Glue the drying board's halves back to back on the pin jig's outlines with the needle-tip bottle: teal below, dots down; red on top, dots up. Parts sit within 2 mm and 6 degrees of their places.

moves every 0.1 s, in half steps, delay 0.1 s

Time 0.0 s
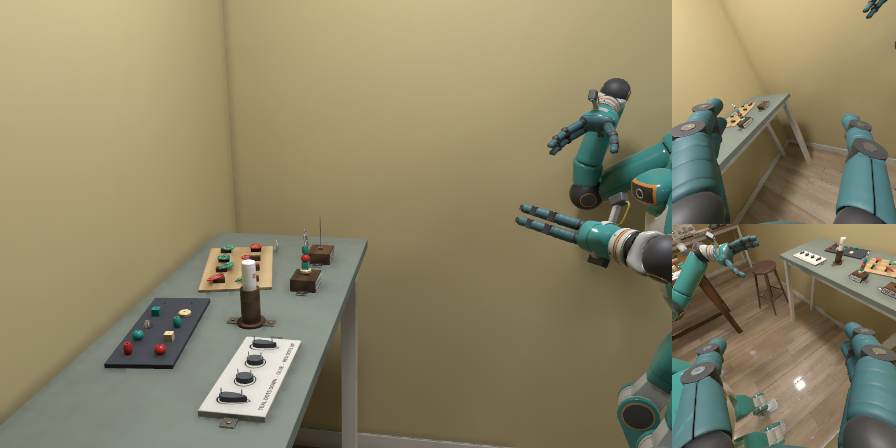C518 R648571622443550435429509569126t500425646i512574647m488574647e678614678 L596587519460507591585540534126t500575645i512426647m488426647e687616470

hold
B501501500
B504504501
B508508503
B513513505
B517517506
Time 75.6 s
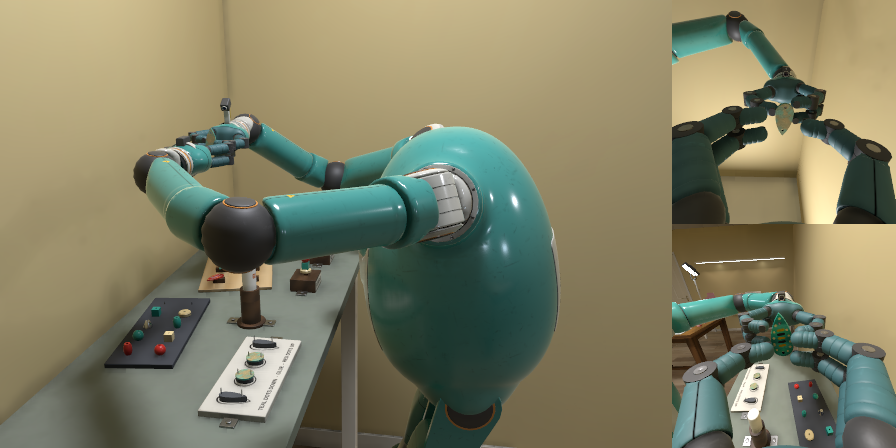C518 R435558562482500402402500518016t500481630i512515630m488514631e499596654 L435556557518500598402500518031t500524629i512476630m488476630e465562438

L505496530496502503500t500499500
L505498525i500501500m500501500
L503500515t500501500i500500501m500500501
Ri500498499m500498498 L501500507t500500501
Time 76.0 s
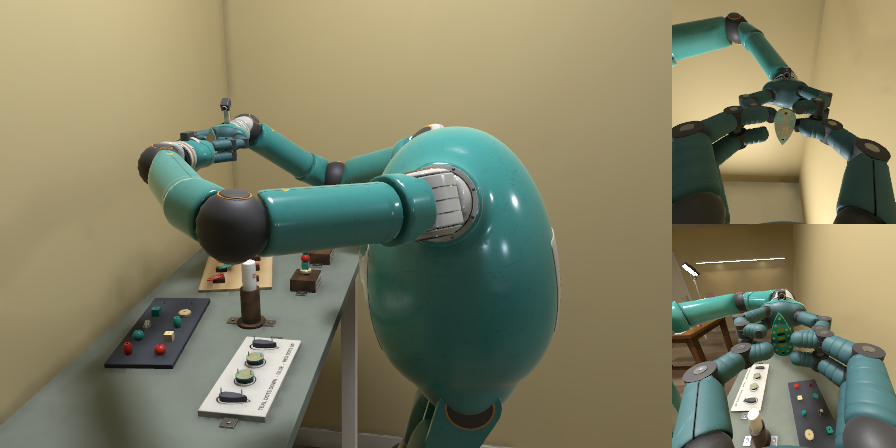C518 R435558563482500402402500518016t500481630i512515630m488514631e499596654 L436556562519503598402499519029t500524629i512477630m488477630e463561441

hold
R500500500 Lm500501500
L502500501i500501500
hold
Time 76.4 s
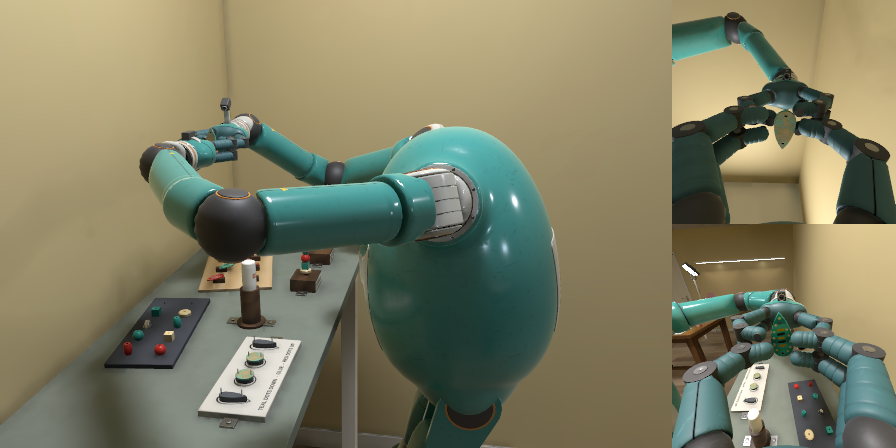C518 R435558563482500402402500518016t500481630i512515630m488514631e499596654 L436556563519503598402499519029t500523630i512477631m488477631e463561441

Rt500504498
hold
L501500498t500500499
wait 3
Rm500497499 Lt500495501i500505500m500506500
hold
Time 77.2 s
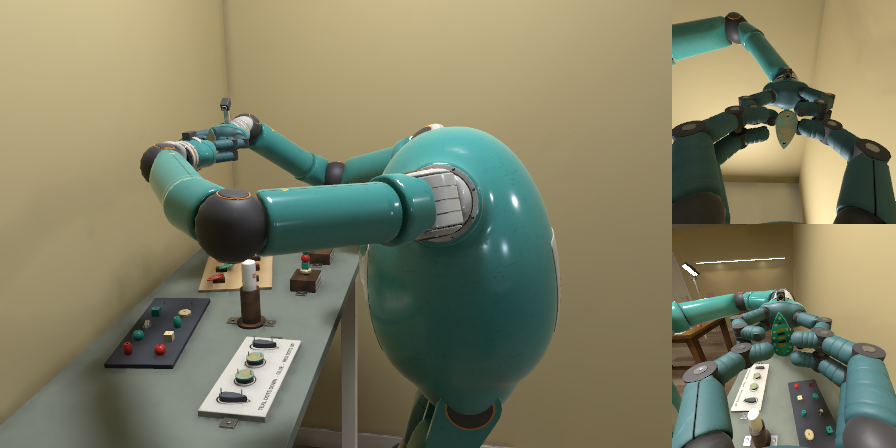C518 R435558563482500402402500518016t500482630i512515630m488514631e499596654 L437556562519503598402499519028t500523629i512478631m488478631e463561441

Li500505500m500506500
Lt500502500i500505500m500506500
Li500505500m500506500
Li500505500m500506500
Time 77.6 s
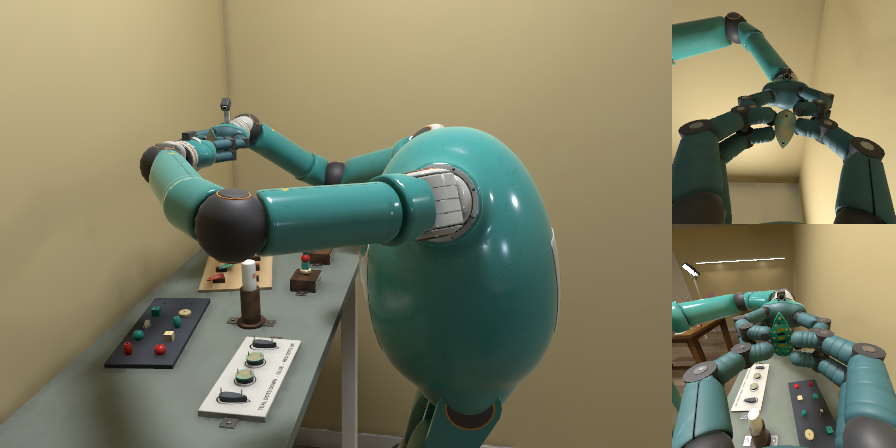C518 R435558563482500402402500518016t500482630i512515630m488514631e499596654 L437556562519503598402499519019t500521630i512484631m488485631e463561441

Li500505500m500500499
Li500505500
Li500505500
Lt500496499i500501499m500502499
